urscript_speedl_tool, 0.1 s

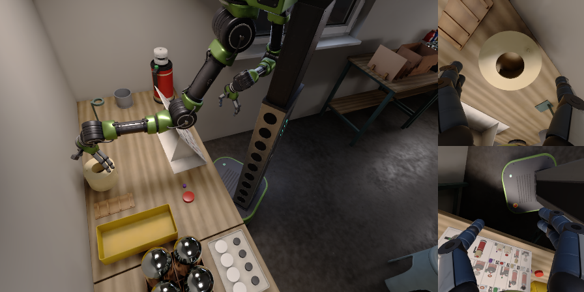R 149 872 1082, 0 100 0, 81 0 -58, 92, tips 0 -55 146, 12 54 147, -12 54 147. L -467 894 653, 0 100 0, -91 0 41, 126, tips 0 85 140, 12 -84 141, -12 -84 140. Base. Camera 1041, 8 74 67, 99 -11 0

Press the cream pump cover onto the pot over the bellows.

speedl(in_tool([0.000, 0.000, 0.000, 0.00, 0.00, 0.00]), a=5) # right
rq_move(69) # right
set_thumb([0.000, 0.000, 0.000]) # right
set_index([0.000, 0.000, 0.000]) # right
set_middle([0.000, 0.000, 0.000]) # right
speedl(in_tool([0.000, 0.000, 0.000, 0.00, 0.00, 0.00]), a=5) # left
rq_move(0) # left
set_thumb([0.000, 0.000, 0.000]) # left
set_index([0.000, 0.000, 0.000]) # left
set_middle([0.000, 0.000, 0.000]) # left
set_base([0.000, 0.000, 0.00])
